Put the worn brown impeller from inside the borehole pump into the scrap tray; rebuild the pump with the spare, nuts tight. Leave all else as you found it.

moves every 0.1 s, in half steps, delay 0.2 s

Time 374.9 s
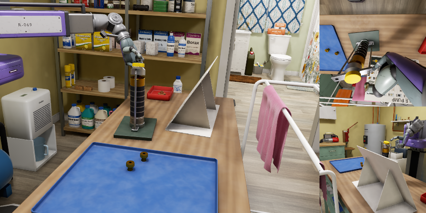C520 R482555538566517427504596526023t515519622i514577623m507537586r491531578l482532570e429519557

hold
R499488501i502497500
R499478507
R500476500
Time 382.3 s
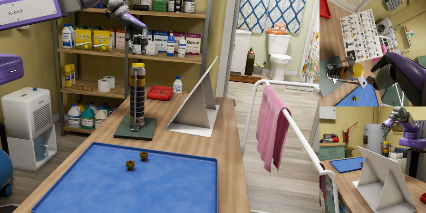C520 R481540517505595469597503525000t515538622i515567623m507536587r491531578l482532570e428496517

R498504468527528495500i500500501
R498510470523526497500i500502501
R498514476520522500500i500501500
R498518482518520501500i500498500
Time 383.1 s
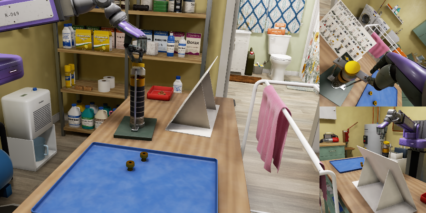C520 R480546509501600498600499492000t515537622i516563622m507536587r491531578l482532570e427501507

R499502499i501495499
hold
Ri499504501
hold
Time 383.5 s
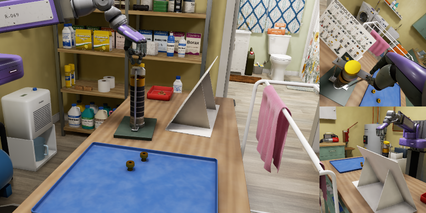C520 R480548509500600500599500489000t515537622i517559621m507536587r491531578l482532570e428502506

Ri499503501
Ri500497500
Ri501496499
Ri501496499
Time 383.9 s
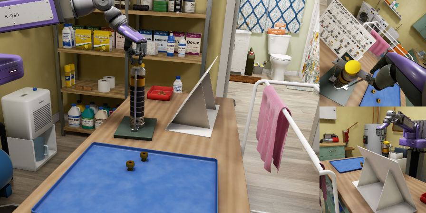C520 R480548509500600500599500489000t515538622i516562622m507536587r491531578l482532570e428502506

Rt501507498i501495499m500499498r500500498l501500499
R498502496t500503500i499505501m499500500r500500499l500501501
R498506496t500504500
R499508499t499503500i499502500
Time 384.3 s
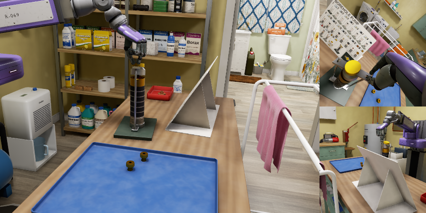C520 R480548509500600500599500489000t516540622i517558621m506536586r491531577l482532570e428502506

R499506499t500504500i501496499
Ri501497500m501499500l501500500
Rt500503500i500504501
Ri499505501
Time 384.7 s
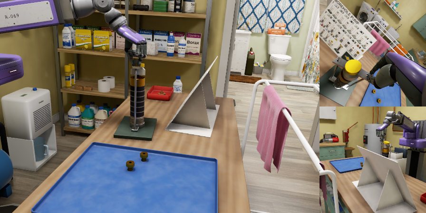C520 R480549509500600500599500489000t515541622i517559621m506537587r491531578l481533571e428503506

Ri499500500
Ri500496499
hold
Ri500496499
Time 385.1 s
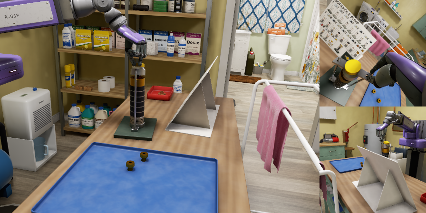C520 R480549509500600500599500489000t516541623i516561622m506537587r491531578l482532570e428503506

Ri499504501
hold
Ri499503501
R499506499i500497499
R499508499
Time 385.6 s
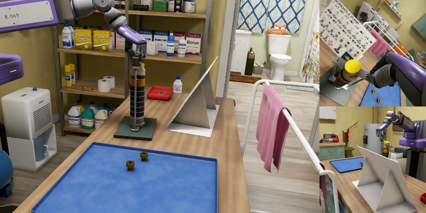C520 R480549509500600500599500489000t516541623i516562622m506537587r491531578l482532570e428503506

R499510499
R500514497i499505501
R501516499
hold
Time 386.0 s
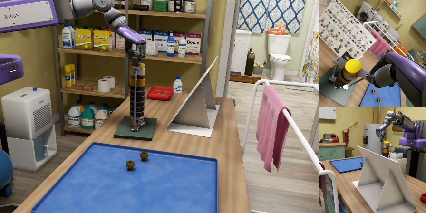C520 R480549509500600500599500489000t516542622i516560622m506537587r491531578l482532570e428503506

Ri500499500
Ri500497500
Rt499500500i501496500
Ri501496499
Rt500499500i501495499
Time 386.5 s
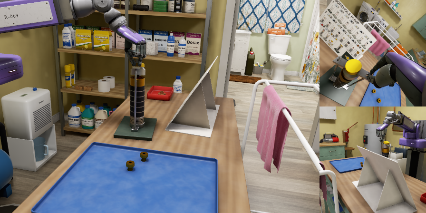C520 R480549509500600500599500489000t515542622i516562622m506537587r491531578l482532570e428503506

hold
Rt500499500i500499500
Rt500498501i500498500
R500516497t500498501i500497500
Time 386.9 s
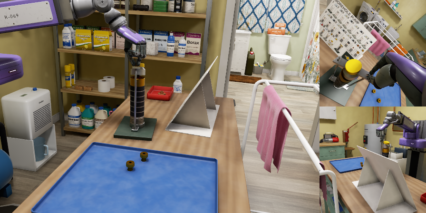C520 R480549509500600500599500489000t515542621i517557621m506537587r491531578l482532570e428503506

R500518497t500497501i501496499
R501520499t500499500i500498499
R503522497t500502500i500496499m500499497r500499497l501500498
Ri500497499m500498496r500499496l501499496
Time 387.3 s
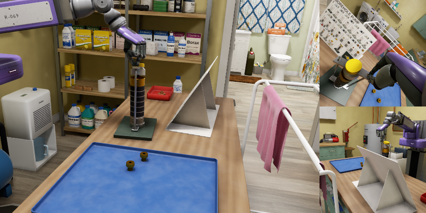C520 R480549509500600500599500489000t515542620i517555621m506536587r491531578l482532570e428504506

Rm500498496r500499496
Rm500498496r500499496l501499496
Rm500498496r500499496
Rm500498496l501500498
Rm500498496r500500497
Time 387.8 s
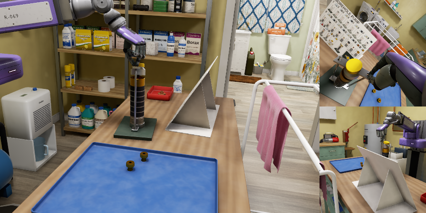C520 R480549509500600500599500489000t515543620i517554621m506536584r492530572l482531564e428504506

Rm501498496
Rm501498496
R504522496
R503524497
R503526497m500499497
R506528497
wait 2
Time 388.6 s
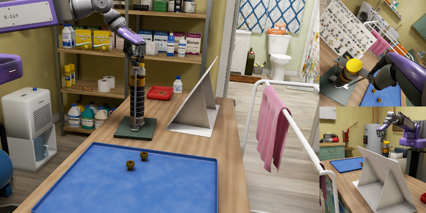C520 R479550509500600500599500489000t515543619i517555621m506535581r492530571l482531564e428504506

hold
R504508496t501498502i500499500r500500499
R506490497t500487503i499510502m500500502r500500502l500501502
R502466507t500474503i498524503m500501503r499500505l500500505
R495446517t500471501i499529502
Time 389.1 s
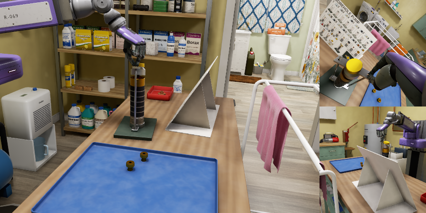C520 R480549509499600500599500489000t515541620i517555621m506534580r492530571l482531564e428503506

R493446521i499521500m500502505r500501503l500500504
R495458520t500489499m500501503r500501502
R497476511r500501502l500501502
Rm500500501
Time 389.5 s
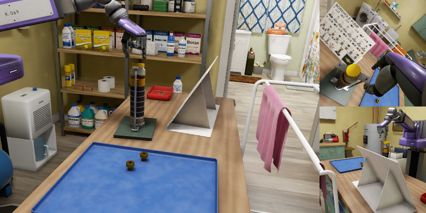C520 R480540513500600500599500489032t515513622i515584623m506536585r492530576l482531568e428495509

R499498499m500500501l500501502
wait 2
Rt500498500i500503499m500501501
Rt500487501i501515496m499509509r499503505l500501502
Rt498470497i502532487m497539527r497522527l498509517
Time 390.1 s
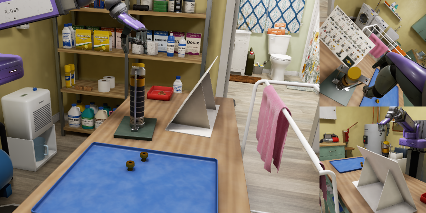C520 R480538514500600500599500489035t515510622i515585623m506536586r491531578l481532570e427494510

Rt499461489i504537481m497574524r495560536l491538532
Rt500466482i505530480m499582506r496585521l486573519
Rt501480485i504516486r499575499l488580490
Rt501492491m501528489l493554478
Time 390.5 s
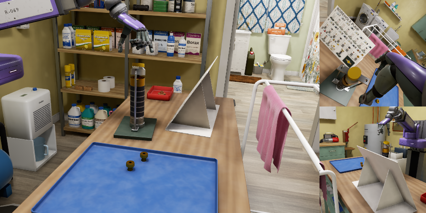C520 R480538514500600500599500489093t514476617i518620609m503588616r487567612l476552597e428494510

Rm500510495r501519489l500524480
Rr501509493l501508491
R499498499500496500500t500503501i501497503m500497503r500497503l503499502
R499500501497490500500t500507505i501493507m500492507r500491508l503494508
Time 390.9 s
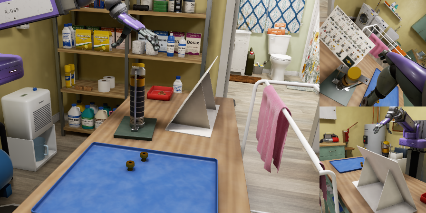C520 R480538514500600500599500489093t515463605i521630599m504631604r487628603l467622580e427495510

R499502504494482500500t500508508i500491509m500489509r500488510l503491511
R497504509493472502500t500510508i500489509m500489508r500495504l502496505
R497504509493466502500t500509506i500495504m500495504r500496503l501496504
R497504511490462502500t500506503i500495504m500496503
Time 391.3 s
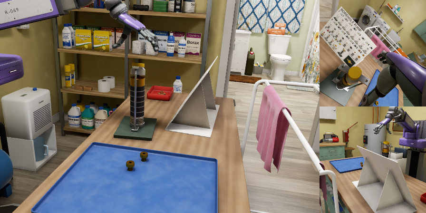C520 R480539515500600497600500499093t515470611i521623606m504623611r488620610l470616587e428495510

R497504511490462502500l501498502
R497504511490462502500
R497504509492462503500
R497504509492462503500t500503502i500496502m500498501
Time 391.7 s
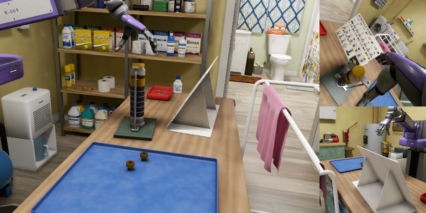C520 R479540517500600491598502522093t515478616i521617611m504618615r488618612l471613590e429495509

R497504509490462502500t500500499i500499500m500501500
R496504510490462502500m500501500
R496504510490462502500i500502499
R496506510492462503500
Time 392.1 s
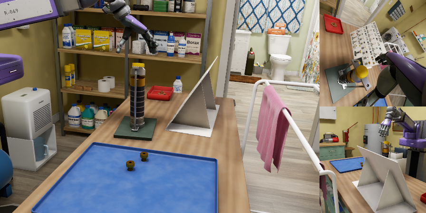C520 R479541520502599483586507550093t515479617i521614612m504617616r488618612l472613590e432495508

R497506509492462503500t501499500
R497504509492464503500
R496502510490464502500
R496504510490462502500
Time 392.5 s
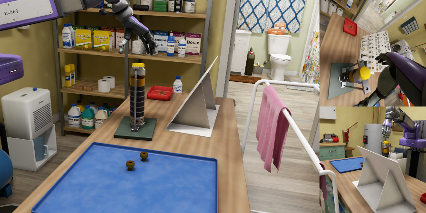C520 R479542522506597477570512571093t514478616i521616612m504617616r488618612l472613590e436495508

R496504510492462503500
R497504509492462503500
R496504510490462502500
R496504510490462502500
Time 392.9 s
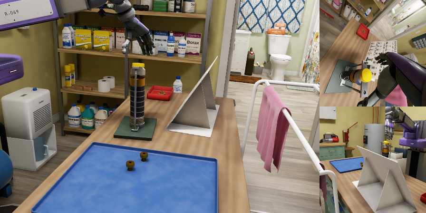C520 R479543524511596473548519586093t515478616i521616612m504617616r488618612l472613590e439495510

R496504510492464503500
R497504509492464503500
R496504507493470502500
R496502504494478500500
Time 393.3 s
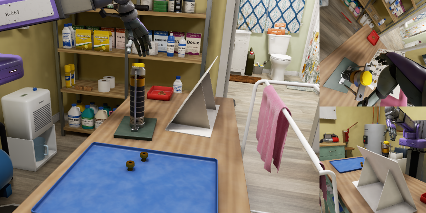C520 R479544526517594470524526594093t515478616i521616612m504617616r488618612l472613590e443495512

R496500502497488500500
hold
hold
R500498497500500500500
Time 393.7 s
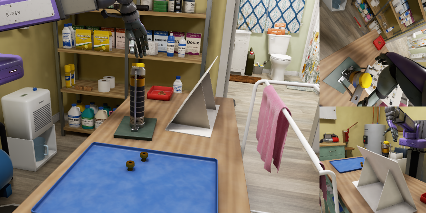C520 R478545528521593469510529595093t515478616i521616612m504617616r488618612l472613590e444495513

hold
hold
Rt500501501i500498502m500499501
Rt501505503i500494504m500496502r500498502l500499501
Rt502508505i500491506m500492505r500494504l500496503
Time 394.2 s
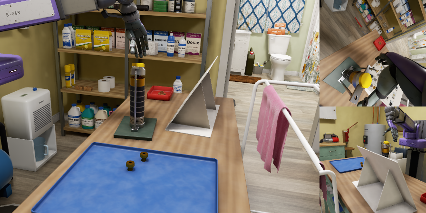C520 R479545528521593469510529595093t515478616i521616612m504617616r488618612l472613590e444495513

Rt501510505i500490506m500490506r500491506l500493506
Rt501508504m500491505r500490506l499494505
Rl499496503
Rm500498501l500495503
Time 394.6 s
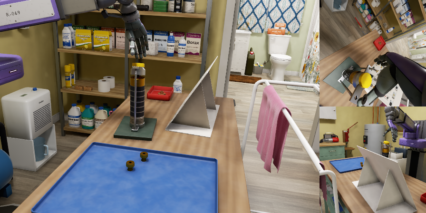C520 R479545528521593469510529595093t516486621i521606618m504609621r488611617l472608594e444495513

Rt499501500
Rt499502500i500498501m500498500r500498500l501496503
R499498499501506499500t499505500i500495502m500494500r500494500l501495503
R499496499501514496500t499508500i500493502m500491500r500492500l500494504
